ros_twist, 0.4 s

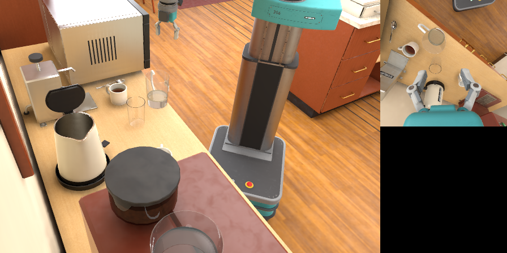R 426 -402 330, 0 0 -100, 10 99 0, 60. Camera 1533 -55 908, -74 -15 -66, -26 96 6

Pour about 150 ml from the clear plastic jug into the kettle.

twist: {linear: {x: 0.000, y: 0.000, z: -0.104}, angular: {x: 0.00, y: 0.00, z: 0.00}}
gripper: {position: 0.060}
